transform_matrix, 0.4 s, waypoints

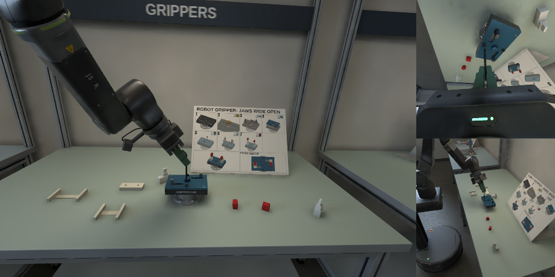R 509 -210 153, 28 -49 -82, 87 50 0, 5. Base. Camera -1 -278 396, 95 0 -32, 1 -100 4
matrix: -0.408 0.869 0.281 0.509 0.714 0.495 -0.495 -0.210 -0.569 -0.001 -0.822 0.153; gripper: 0.005
base: 0.000 0.000 0.000

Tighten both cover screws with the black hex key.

matrix: -0.408 0.869 0.279 0.509 0.715 0.495 -0.494 -0.211 -0.567 -0.002 -0.824 0.152; gripper: 0.000
